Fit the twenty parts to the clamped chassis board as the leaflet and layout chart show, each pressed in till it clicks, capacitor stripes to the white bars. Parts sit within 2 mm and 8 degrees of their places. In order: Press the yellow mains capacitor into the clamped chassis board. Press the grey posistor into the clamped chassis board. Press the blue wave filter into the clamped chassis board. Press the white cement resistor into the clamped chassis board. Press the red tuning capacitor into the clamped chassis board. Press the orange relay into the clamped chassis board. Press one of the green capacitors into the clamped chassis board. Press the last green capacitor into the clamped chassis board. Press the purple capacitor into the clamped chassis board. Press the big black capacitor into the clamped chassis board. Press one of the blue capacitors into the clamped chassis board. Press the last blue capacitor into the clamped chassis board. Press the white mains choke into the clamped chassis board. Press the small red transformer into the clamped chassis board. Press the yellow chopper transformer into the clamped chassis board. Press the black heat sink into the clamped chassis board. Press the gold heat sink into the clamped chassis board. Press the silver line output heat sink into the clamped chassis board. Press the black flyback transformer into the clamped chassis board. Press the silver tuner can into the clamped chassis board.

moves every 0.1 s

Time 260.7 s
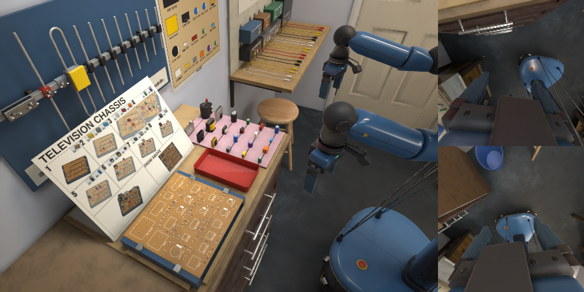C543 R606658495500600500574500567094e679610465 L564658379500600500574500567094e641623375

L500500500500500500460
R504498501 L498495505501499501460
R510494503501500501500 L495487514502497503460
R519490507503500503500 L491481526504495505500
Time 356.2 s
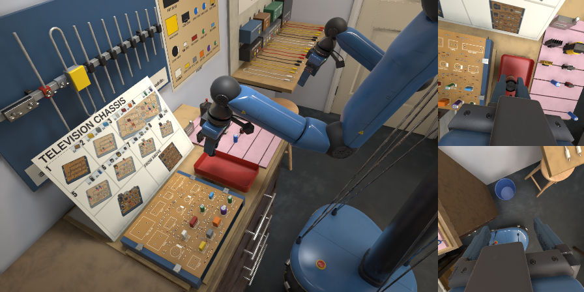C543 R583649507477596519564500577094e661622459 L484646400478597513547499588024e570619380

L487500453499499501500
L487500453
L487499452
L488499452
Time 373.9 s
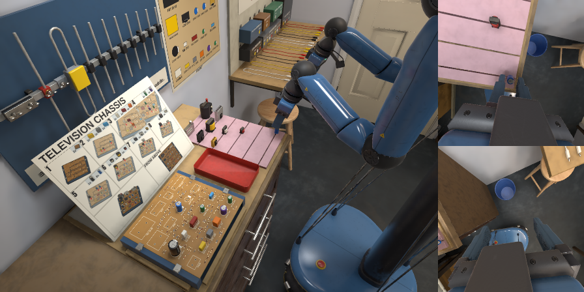C543 R583649507477596519564500577094e661622459 L545661448477597512547500588027e596623373

L500500500
hold
L500502500
L500505500
L500509500
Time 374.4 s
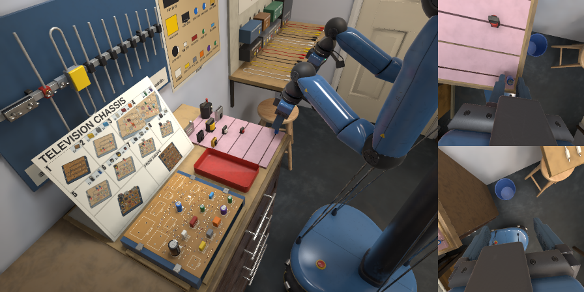C543 R584649507477596519564500577094e661622459 L545663449477597513547500588027e596623373

L500512500
L500512500
L500510500
L500506500
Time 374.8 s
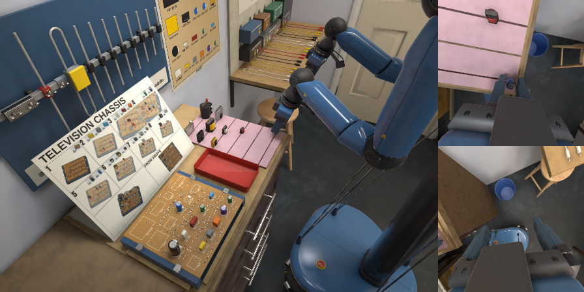C543 R584649507477596519564500577094e661622459 L545667449477597512547500588027e597623373

hold
hold
L500500500
hold
L500500500500500500473
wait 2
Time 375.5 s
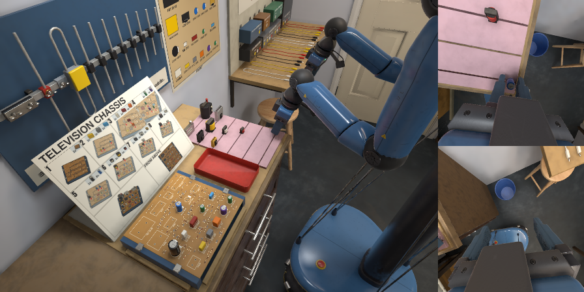C543 R583649507477596519564500577094e661622459 L545668449477597512547500588020e597623372

hold
hold
hold
L500497500
L500493500
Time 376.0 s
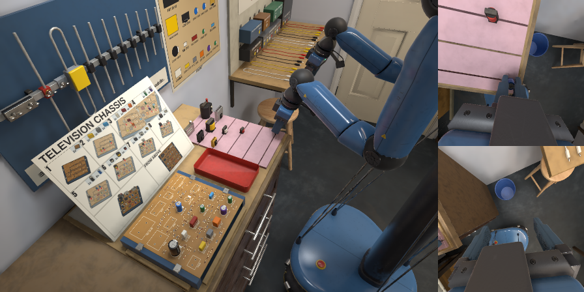C543 R583649507477596519564500577094e661622459 L545667449477597513547500588015e597623372

L498487497
L494481492
L486478485
L479479477
